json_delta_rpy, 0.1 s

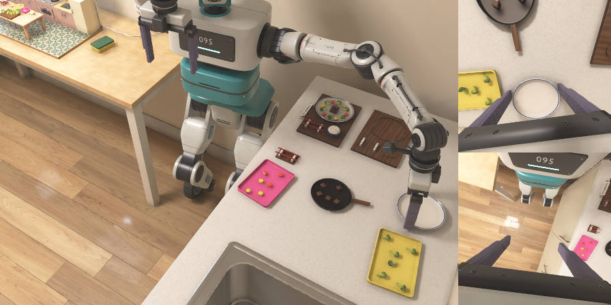R 373 4 278, 0 0 -100, 0 100 0, 128. L 398 736 24, 0 13 -99, -100 -5 0, 122. Base. Camera 1239 559 991, -63 -27 -73, -40 92 0

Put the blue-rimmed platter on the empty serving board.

{"left": {"position": {"x": -13.4, "y": -5.7, "z": 4.3}, "rotation": {"roll": 0.0, "pitch": 0.0, "yaw": 0.9}, "grip": 0.87}}
